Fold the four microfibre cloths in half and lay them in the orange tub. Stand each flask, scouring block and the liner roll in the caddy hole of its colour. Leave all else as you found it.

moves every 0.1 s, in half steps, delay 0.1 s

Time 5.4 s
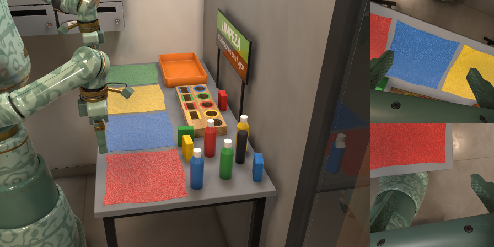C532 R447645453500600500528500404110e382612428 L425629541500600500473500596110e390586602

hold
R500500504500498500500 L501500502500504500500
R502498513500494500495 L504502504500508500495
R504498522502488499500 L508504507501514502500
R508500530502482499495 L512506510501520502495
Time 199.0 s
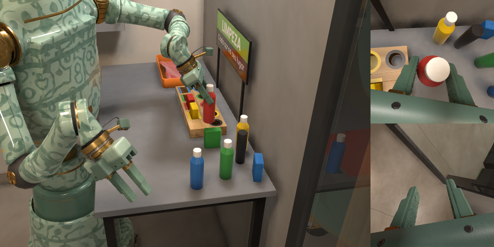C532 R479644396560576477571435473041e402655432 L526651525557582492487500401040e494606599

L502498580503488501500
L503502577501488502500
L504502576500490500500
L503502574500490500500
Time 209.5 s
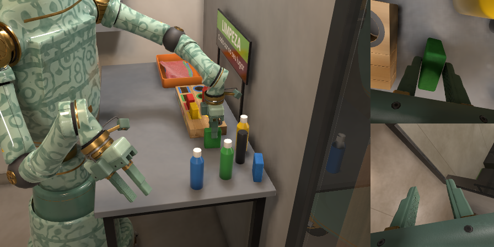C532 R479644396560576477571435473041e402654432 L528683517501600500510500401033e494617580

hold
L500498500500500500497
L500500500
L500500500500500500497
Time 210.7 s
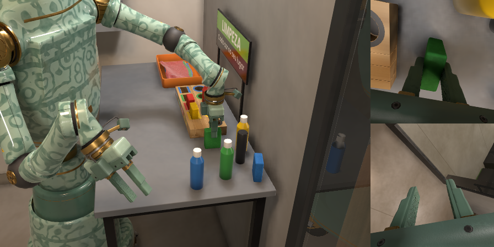C532 R479644396560576477571435473041e402654432 L528683517501600500510500401025e494617580

L498470501
L498454501
L496442502501496502500
L491426513501486502500
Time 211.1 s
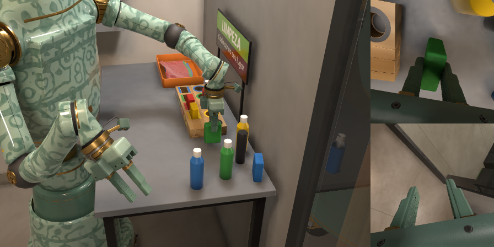C532 R479644396560576477571435473041e402654432 L528676517501600500511500401025e495615582

L482420527498478501500
L478436538498472501500
L477460543501470502500
L475476548501470502500
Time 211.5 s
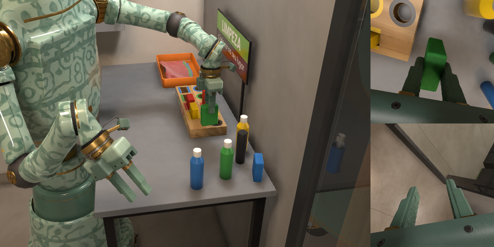C532 R479644396560576477571435473041e402654432 L524661524500600499528499404025e497606590

L475484553501468502500
L476490559501466502500
L475492562501466502500
L475492562501466502500
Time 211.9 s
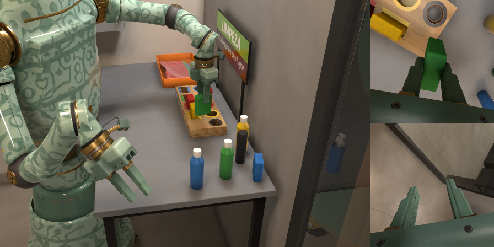C532 R479644396560576477571435473041e402654432 L519658536500600500551499414025e494602602

L476494563501466502500
L479498562500468500500
L480500559500468500500
L483498555501468502500
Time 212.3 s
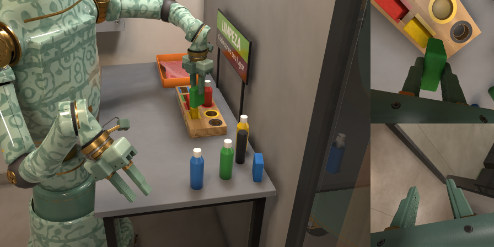C532 R479644396560576477571435473041e402654432 L514657549501600499571499430025e488599615

L485498555501468502500
L486500554501466502500
L488500553500468500500
L488500553500468500500
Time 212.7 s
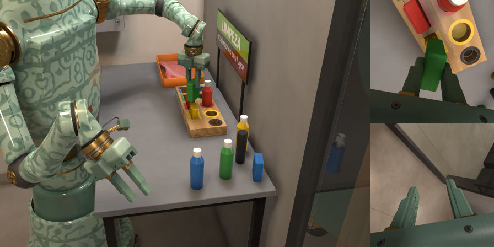C532 R479644396560576477571435473041e402654432 L511657561500600500587500450025e481596625

L491500554501468502500
L491500554501468502500
L491498554500468500500
L491498554500466500500
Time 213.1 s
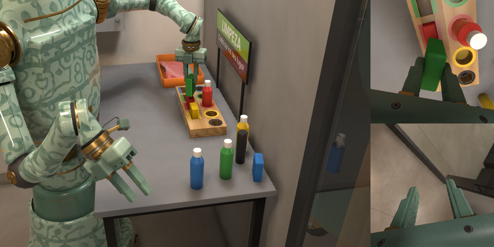C532 R479644396560576477571435473041e402654432 L509657573500600500596500473025e472592633

L489500555500466500500
L490504561500468500500
L493508566500468500500
L494514559501468502500
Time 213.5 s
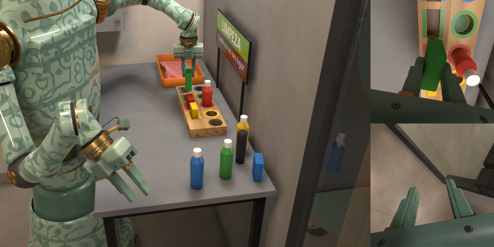C532 R479644396560576477571435473041e402654432 L507657586500600499600500498025e463588640

L495520543501470502500
L498534523502482499500
L501546506
L500546500500500500500
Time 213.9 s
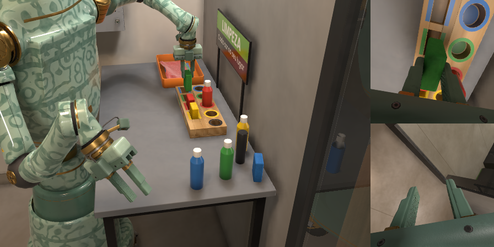C532 R479644396560576477571435473041e402654432 L506664594500600500599500516025e458586643

L500536500
L498518501
hold
L499500498
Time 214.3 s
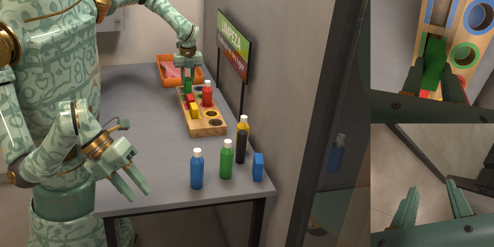C532 R479644396560576477571435473041e402654432 L506670594499600500599501516025e460588642

hold
L500500500
L500504500499498498500
L497508499
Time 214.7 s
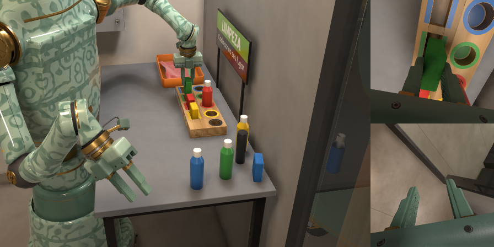C532 R479644396560576477571435473041e402654432 L506671594500600500599500516025e460588642

L497510499
L499510498
L500510500
L500510500
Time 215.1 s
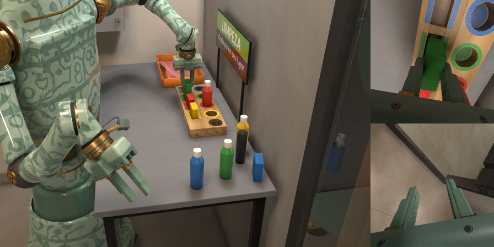C532 R479644396560576477571435473041e402654432 L506673593500600500599500517025e460589642

L500498500
hold
L500498500
hold
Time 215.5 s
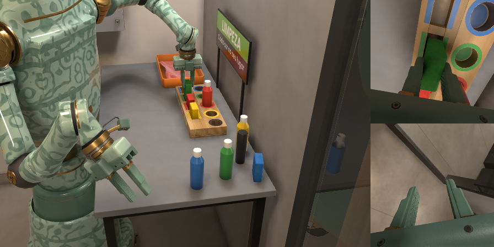C532 R479644396560576477571435473041e402654432 L506673594500600500599500517025e460589642

hold
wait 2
L499500503
L501500506
L500502504
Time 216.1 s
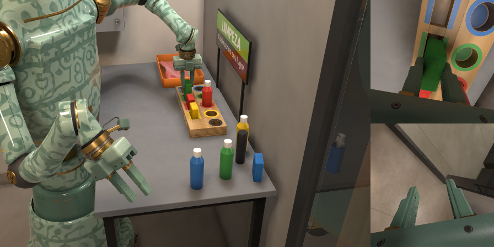C532 R479644396560576477571435473041e402654432 L506673594500600500599500517025e460589642

L501504502
L500508500
L500500500
hold
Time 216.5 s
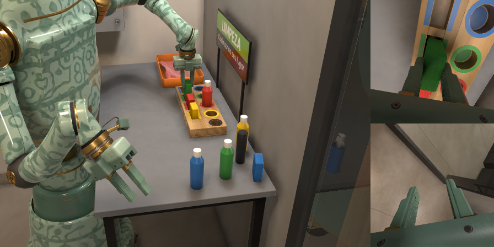C532 R479644396560576477571435473041e402654432 L506673594500600499599500517026e460589642

hold
hold
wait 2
L498498501
L499498503502500499500
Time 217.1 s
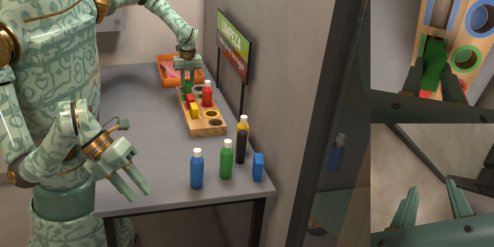C532 R479644396560576477571435473041e402654432 L506673594500600500599500517025e460589642

L497500504
L498502501
L500504500
L500508500
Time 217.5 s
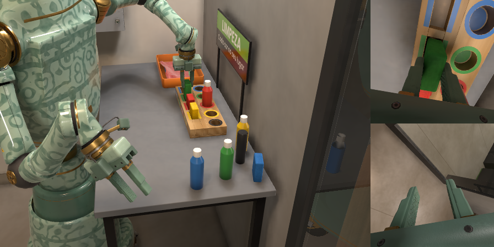C532 R479644396560576477571435473041e402654432 L506674595500600500599499517025e460589642

L498510501
L498510501
L498510501
L500510500
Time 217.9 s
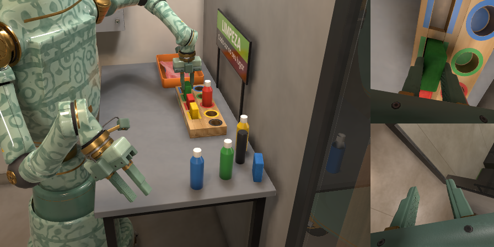C532 R479644396560576477571435473041e402654432 L506676595500600500599499517025e460589641

L500510500
L500510500501502502500
L500510500
L498510501500500500500
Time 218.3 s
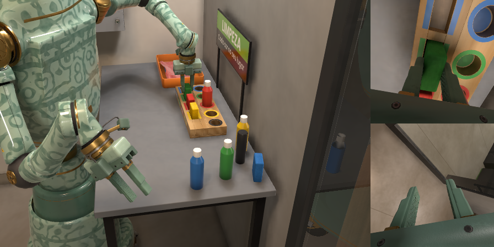C532 R479644396560576477571435473041e402654432 L506679595500600501599500516025e461590641

L498510501
L500510500
L500512500
L500512500
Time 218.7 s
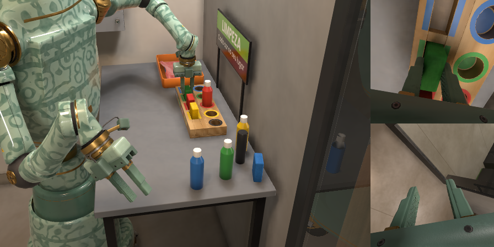C532 R479644396560576477571435473041e402654432 L506681595500600501599500516025e462591640

L500498500
L499498503
hold
hold
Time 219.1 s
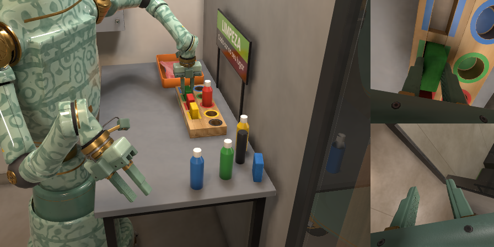C532 R479644396560576477571435473041e402654432 L506681595500600500599500516025e462591640

hold
hold
L500498500500500500517
hold
hold
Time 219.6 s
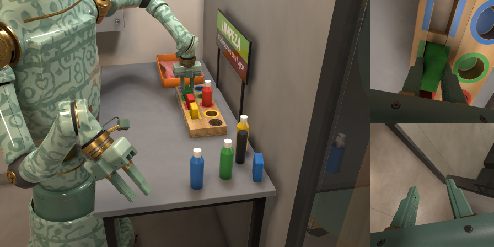C532 R479644396560576477571435473041e402654432 L506681595500600501599500516037e462591640

hold
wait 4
L498484501
L498466501
L497448499
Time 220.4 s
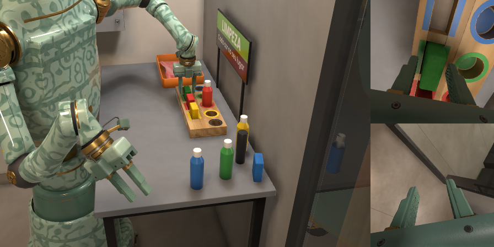C532 R479644396560576477571435473041e402654432 L506680595500600501599500516042e462591641

L498436496500502500500
L497430490500510500500
L496430479503520501500
L495440462507528501500
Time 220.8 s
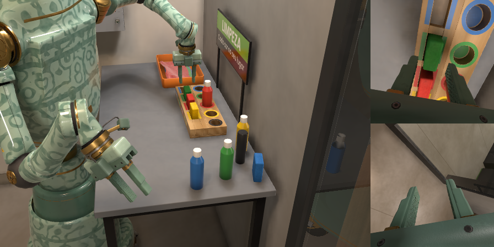C532 R479644396560576477571435473041e402654432 L505666594500600501599500513042e458587643

L494454447509532500503
L495472445508532498500
L496486446508532498500
L497492448508532498500
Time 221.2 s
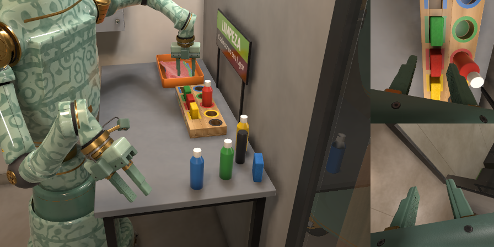C532 R479644396560576477571435473041e402654432 L505656584502600506599499490045e464589640

L498494447507532496505
L499494445507532496500
L498496443507532496500
L497496441507532496500
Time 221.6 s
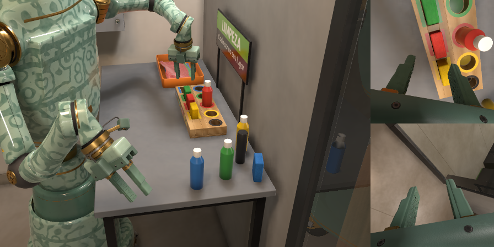C532 R479644396560576477571435473041e402654432 L504655572506599511594498466050e473594632

L498496443507532496505
L498498443507532496500
L498498443507530496500e541508448
L498498443507530496500
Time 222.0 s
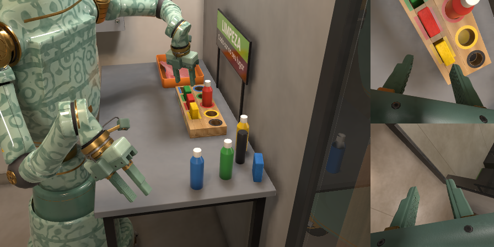C532 R479644396560576477571435473041e402654432 L504654559512598514582498443055e483598622

L498496443507532496500
L497498444504532494500
L497500444503532492503
L495500445503532492500
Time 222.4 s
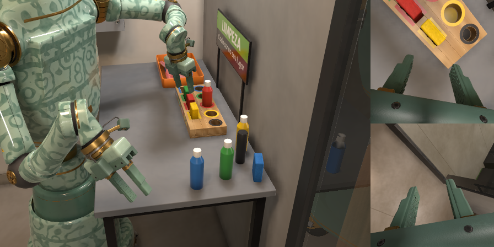C532 R479644396560576477571435473041e402654432 L504654546519597516566499425055e490600610

L495500445502532490500
L493500445502530490500
L493500445503530492500
L493500445503532492500
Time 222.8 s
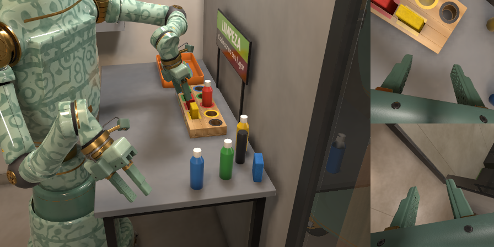C532 R479644396560576477571435473041e402654432 L503654534529595512546497411058e495603599

L493500445502532490500
L494500443502532490500
L494500443503532492500e503524452
L496502442503530492500
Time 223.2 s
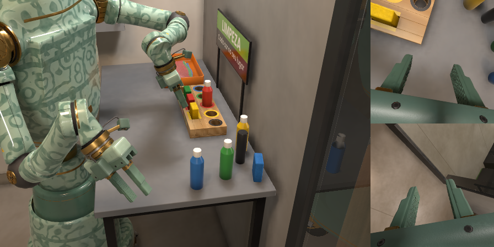C532 R479644396560576477571435473041e402654432 L502654521537593506523497403058e497606589

L497502441502530490500
L499502440502532490500
L500502437502532490500
L503502434500532491500
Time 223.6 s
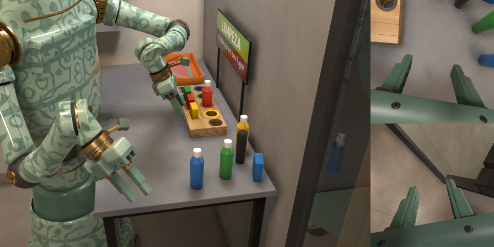C532 R479644396560576477571435473041e402654432 L501655508544590498499499400058e497611578

L506504430498532492500
L509506428497532490500
L508510427496532491500
L509512424496532491500
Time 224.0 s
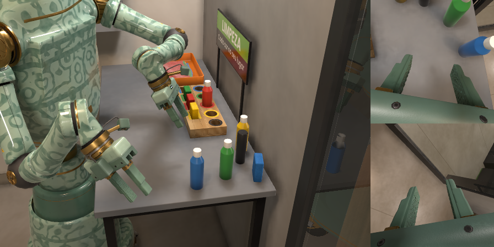C532 R479644396560576477571435473041e402654432 L503656493548587487474500403058e495616569

L513514422496532491500
L511514428496530493500
L509512437496526496500
L507510452496518496500
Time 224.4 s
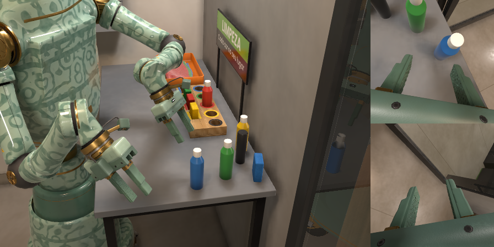C532 R479644396560576477571435473041e402654432 L505659476548584474452500412058e493619561

L505506466496512496500
L504502485497508499500
hold
L500498500500500500500
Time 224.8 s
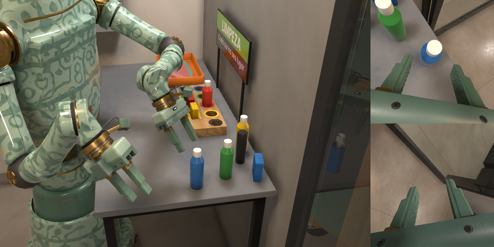C532 R479644396560576477571435473041e402654432 L506661468547582467443500418058e492619557

hold
hold
L502504499
L505510497
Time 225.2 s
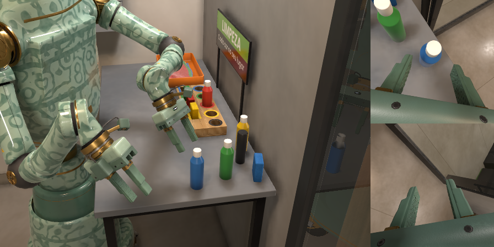C532 R479644396560576477571435473041e402654432 L506661468547582467443500418058e492619557

L507516496
L511520495
L513524491
L515528490
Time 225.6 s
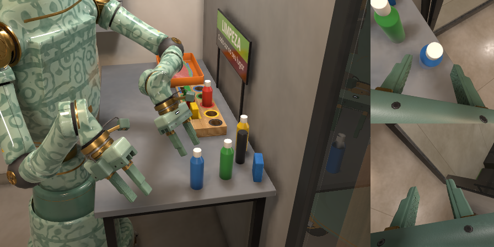C532 R479644396560576477571435473041e402654432 L508664467547582467443500418058e492620556

L517528489
L515528490
L513526491
L513522494
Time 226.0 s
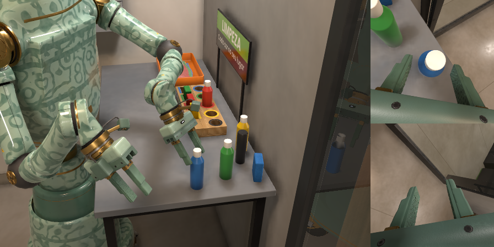C532 R479644396560576477571435473041e402654432 L512671464547582468443500418058e490622554

L509516496499500498500
L504510496
L504504498
hold
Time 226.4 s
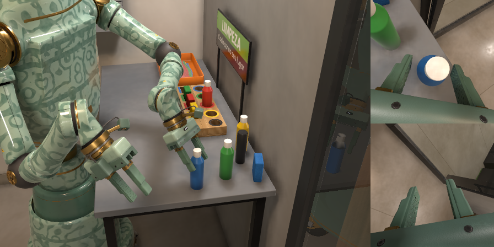C532 R479644396560576477571435473041e402654432 L514675463548582467443500418058e489623553

hold
hold
L497500499500500500496
hold
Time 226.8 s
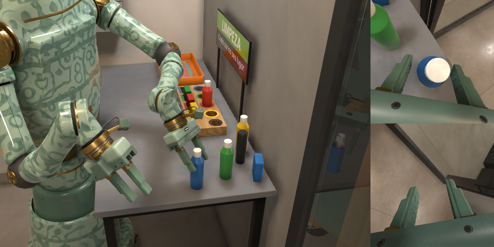C532 R479644396560576477571435473041e402654432 L514675463548582467443500418057e489623553

L500498500500500500496
hold
L501498502500500500496
L498500501
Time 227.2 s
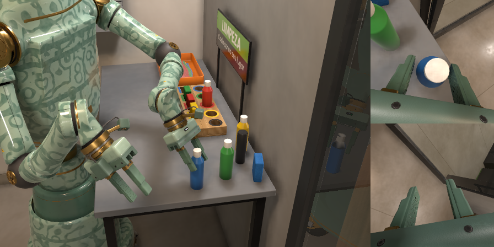C532 R479644396560576477571435473041e402654432 L514675463548582467443500418046e489623553

L498500501500500500496
hold
L500498500500500500496
hold
L500498500500500500496
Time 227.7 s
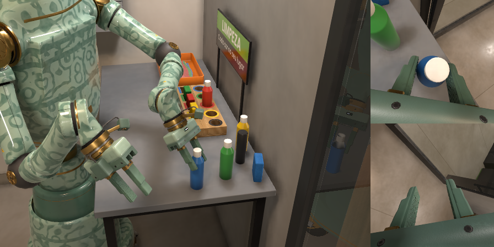C532 R479644396560576477571435473041e402654432 L514675463547582467443500418041e489623553

hold
L498498501500500500496
hold
L500498500500500500505
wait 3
L498486501
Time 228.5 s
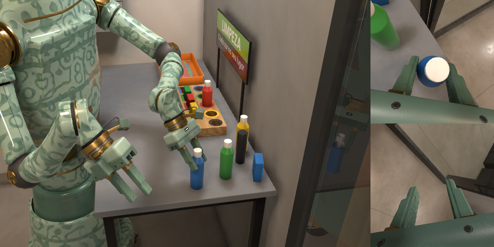C532 R479644396560576477571435473041e402654432 L514675463547582468443500418040e489623553

L498472501497500499500
L499458503
L496450506500498500500
L497442526500496500500
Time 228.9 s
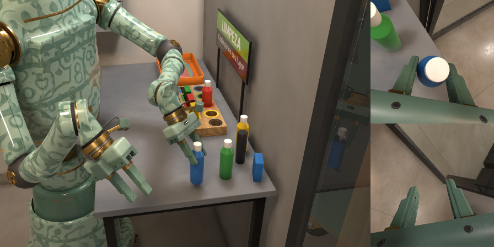C532 R479644396560576477571435473041e402654432 L514670463547581467443499418040e490621554

L497440548500494500500
L498450564500492500500
L498464572500492500500
L501476573500492500500
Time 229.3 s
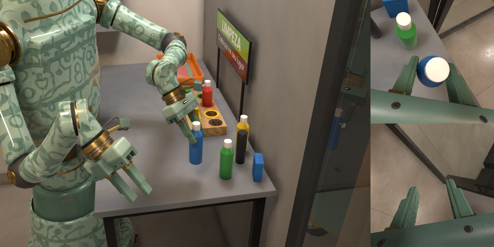C532 R479644396560576477571435473041e402654432 L514657474549581469447499415040e494617561

L503482572501492502500
L506488575503490501500
L507490577502490499500
L506490580500490500500
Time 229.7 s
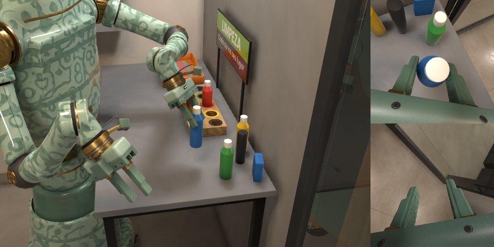C532 R479644396560576477571435473041e402654432 L514653490551582472453500412040e496615575

L509490581500490500500
L510494582500492500500
L510496582501492502500
L508494583501490502500
